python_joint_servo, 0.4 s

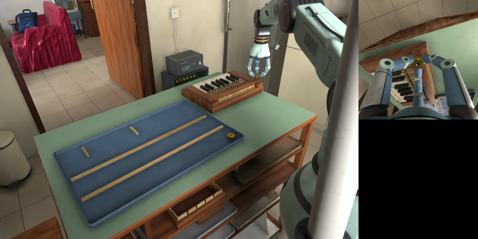R joints 34 65 40 4 71 -169, 569 -393 916, 0 0 -100, -69 72 0, 21, tips 0 -18 146, 16 9 146, -17 10 145. Torso joints 305. Base. Camera -159 542 1415, 70 -46 -55, -57 -82 -5
arm.servo_j([0.597, 1.136, 0.692, 0.062, 1.231, -2.948])
arm.gripper.move(0.021)
arm.move_thumb(0.000, -0.018, 0.146)
arm.move_index(0.016, 0.009, 0.146)
arm.move_middle(-0.017, 0.010, 0.145)
torso.move(0.305)
base.move(0.000, 0.000, 0.000)

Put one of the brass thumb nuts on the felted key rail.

arm.servo_j([0.595, 1.145, 0.687, 0.062, 1.227, -2.942])
arm.gripper.move(0.006)
arm.move_thumb(0.000, -0.001, 0.138)
arm.move_index(-0.004, -0.003, 0.134)
arm.move_middle(0.002, -0.002, 0.134)
